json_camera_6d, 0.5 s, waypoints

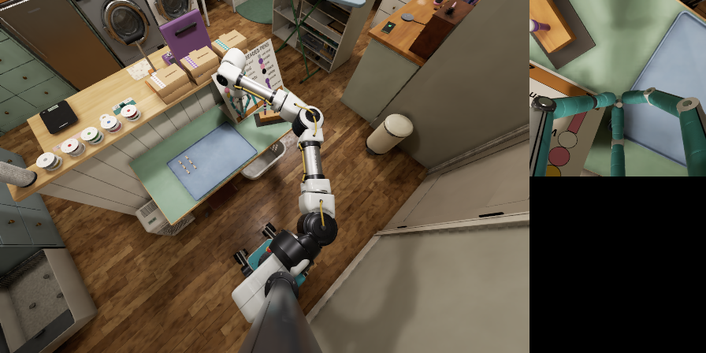R -120 -339 981, 0 36 93, -74 63 -24, 8, tips 0 -9 199, 10 6 199, -9 5 199. Base. Camera 951, 0 -36 -93
{"arm": {"position": [-0.120, -0.339, 0.981], "rotation": [0.673, 0.692, -0.262, -0.740, 0.628, -0.242], "gripper": 0.008, "thumb": [0.000, -0.009, 0.199], "index": [0.010, 0.006, 0.199], "middle": [-0.009, 0.005, 0.199]}, "base": [0.000, 0.000, 0.000]}

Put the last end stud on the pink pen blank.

{"arm": {"position": [0.011, -0.413, 0.961], "rotation": [0.673, 0.690, -0.266, -0.740, 0.629, -0.239], "gripper": 0.000, "thumb": [0.000, -0.004, 0.197], "index": [0.002, 0.001, 0.196], "middle": [-0.002, 0.002, 0.197]}, "base": [0.000, 0.000, 0.000]}
